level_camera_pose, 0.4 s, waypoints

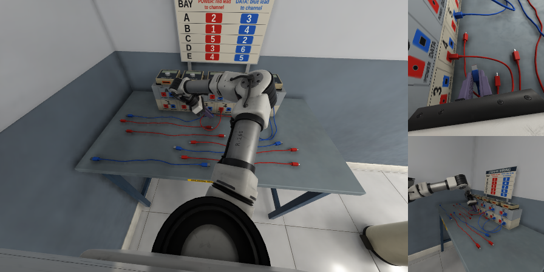R 33 490 563, 65 76 7, 10 0 -99, 14. Base. Head 5 50. Camera 543, 0 77 64, 100 0 0
R508622391565576507510500401014 B500500500 E500500

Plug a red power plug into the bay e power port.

R498619393554575537556500417000
